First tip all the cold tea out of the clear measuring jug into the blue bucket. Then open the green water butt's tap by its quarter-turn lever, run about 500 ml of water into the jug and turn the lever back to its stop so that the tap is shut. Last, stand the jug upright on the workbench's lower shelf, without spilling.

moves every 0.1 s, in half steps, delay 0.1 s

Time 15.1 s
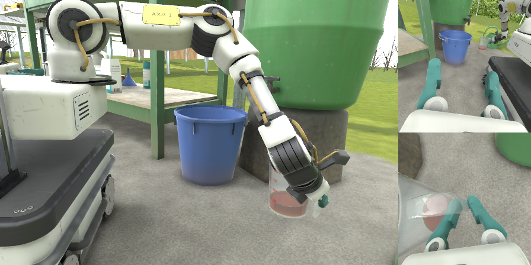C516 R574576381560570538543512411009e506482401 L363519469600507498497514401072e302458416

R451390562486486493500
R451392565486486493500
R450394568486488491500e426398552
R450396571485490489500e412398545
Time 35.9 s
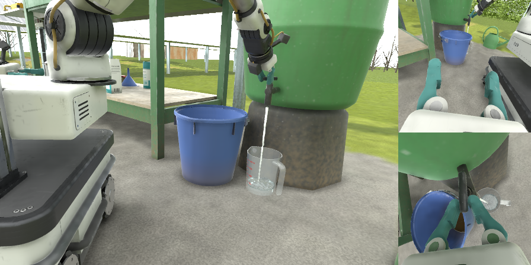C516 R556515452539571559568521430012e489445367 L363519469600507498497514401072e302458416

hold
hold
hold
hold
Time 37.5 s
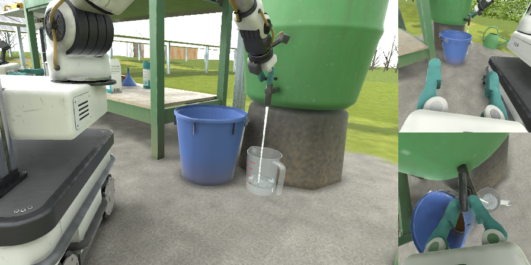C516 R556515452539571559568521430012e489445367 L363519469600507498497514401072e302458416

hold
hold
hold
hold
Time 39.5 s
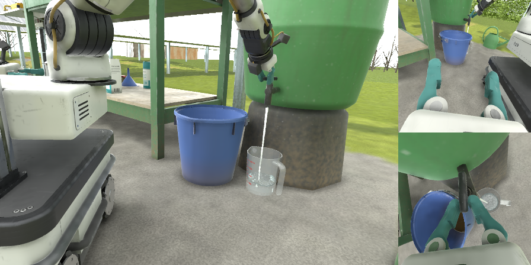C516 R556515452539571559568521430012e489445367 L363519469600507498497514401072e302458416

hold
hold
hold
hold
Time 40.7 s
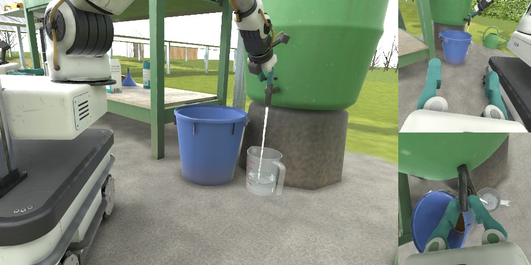C516 R556515452539571559568522430012e489445367 L363519469600507498497514401072e302458416

hold
hold
hold
hold
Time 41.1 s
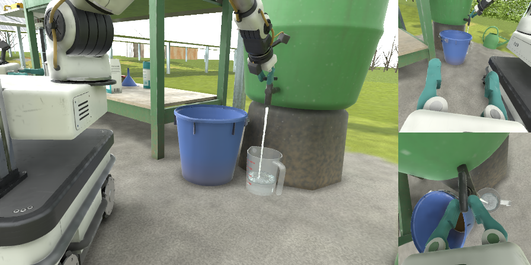C516 R556515452539571559568522430012e489445367 L363519469600507498497514401072e302458416

hold
hold
hold
hold
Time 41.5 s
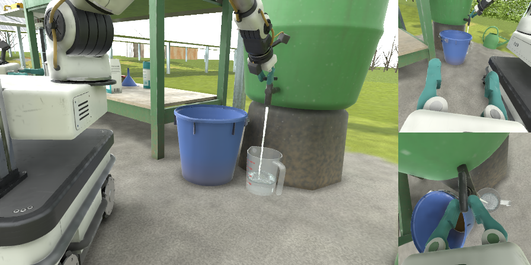C516 R556515452539571559568522430012e489445367 L363519469600507498497514401072e302458416

hold
hold
hold
hold
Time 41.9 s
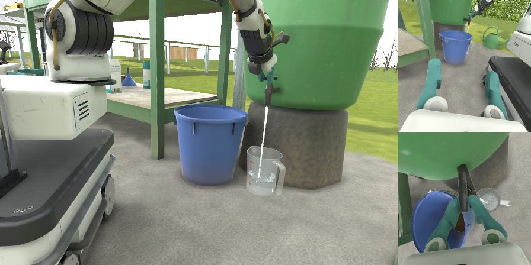C516 R556515452539571559568522430012e489445367 L363519469600507498497514401072e302458416

hold
hold
hold
hold
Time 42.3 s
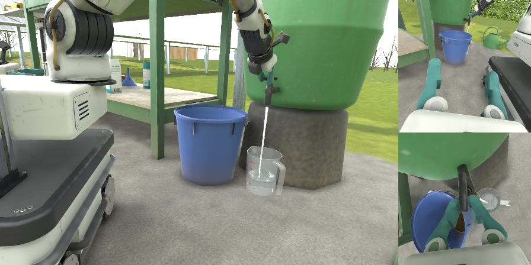C516 R556515452539571559568522430012e489445367 L363519469600507498497514401072e302458416

hold
hold
hold
hold
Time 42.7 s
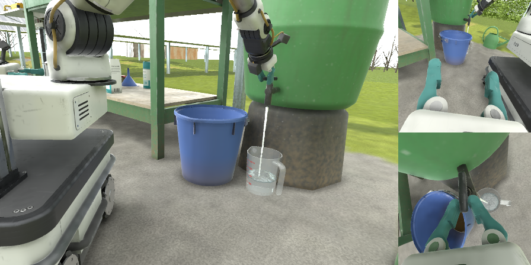C516 R556515452539571559568522430012e489445367 L363519469600507498497514401072e302458416

hold
hold
hold
hold
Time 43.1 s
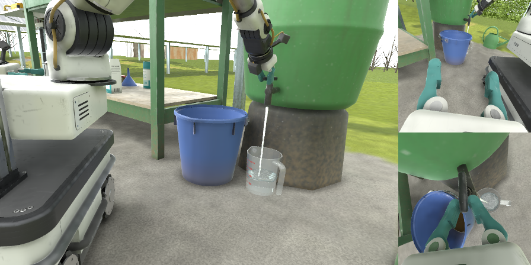C516 R556515452539571559568522430012e489445367 L363519469600507498497514401072e302458416

hold
hold
hold
hold
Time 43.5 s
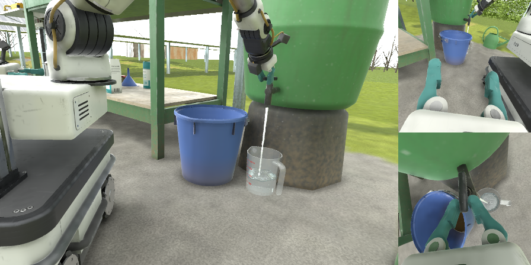C516 R556515452539571559568522430012e489445367 L363519469600507498497514401072e302458416

hold
hold
hold
hold
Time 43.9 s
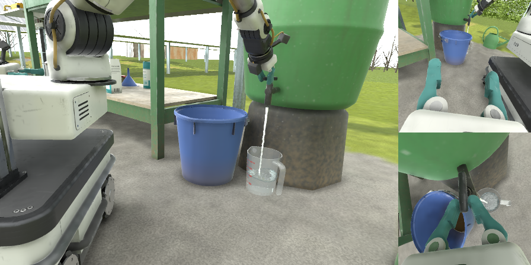C516 R556515452539571559568522430012e489445367 L363519469600507498497514401072e302458416

hold
hold
hold
hold
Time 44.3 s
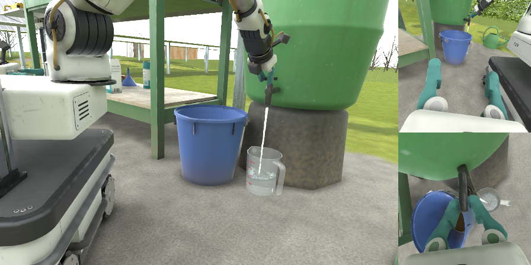C516 R556515452539571559568522430012e489445367 L363519469600507498497514401072e302458416

hold
R502502499501510502500
R500502500501520502500
R498504501500530503500
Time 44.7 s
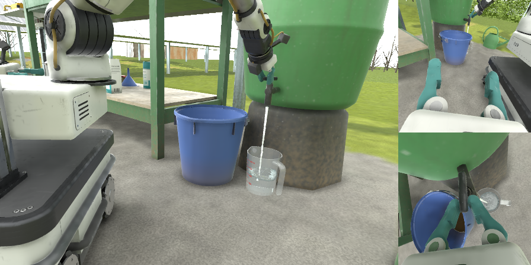C516 R556515452540570559566522428012e489444368 L362519469600507498497514401072e302458416

R497504503500538503500
R497506503500542503500
R497506503500542503500
R497506503501542504500
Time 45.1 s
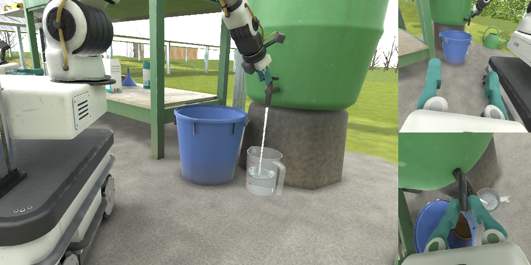C516 R555515453553570548548522415012e480433387 L362519469600507498497514401072e302458416

R498506504501540504500
R498506504503540503500
R500506503501542502500
R500506503501542502500
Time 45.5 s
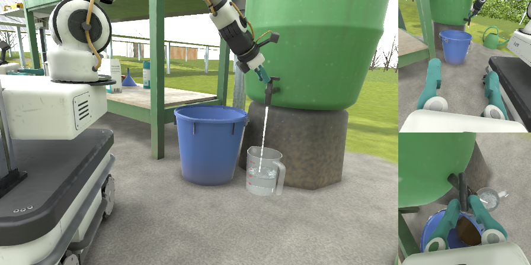C516 R555514454563571532523522405012e468430409 L362519469600507498497514401072e302458416

R501506504501542502500
R501504504501542502500
R501504504503542500500
R501504504502542499500e473538561
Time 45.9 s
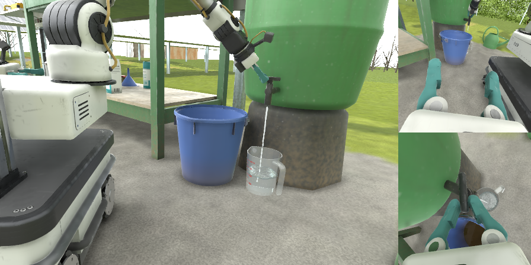C516 R555514455569571512495522403012e459434424 L362519469600507498497514401072e302458416

R503504503502542499500
R503504503502542499500
R504504505502542499500
R504504505502542499500
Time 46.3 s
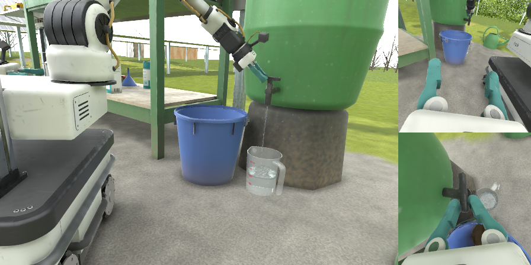C516 R556514456570571492467522408012e455441433 L362519469600507498497514401072e302458416

R504504505502540499500
R503504503502536499500
R503504503502530499500
R503504503504522499500
